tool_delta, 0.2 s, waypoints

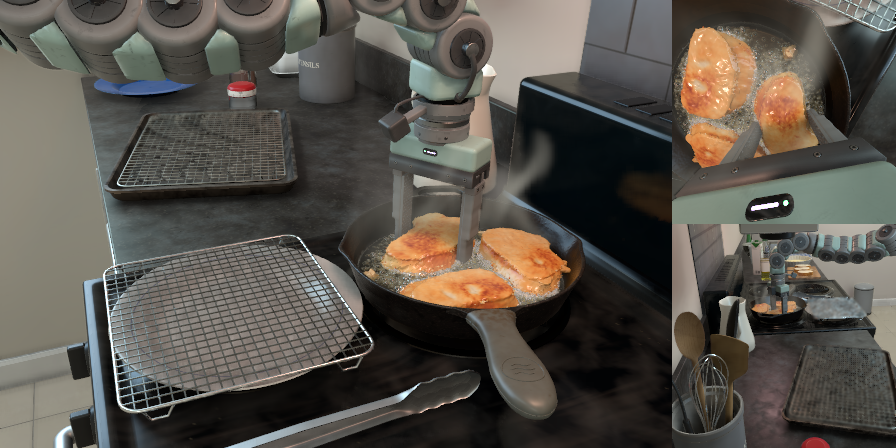R 121 389 711, 0 100 0, -80 0 59, 77. Base. Camera 431, 0 45 89, 100 1 0

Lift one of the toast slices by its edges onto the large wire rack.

R500500500500500500499 B500500500
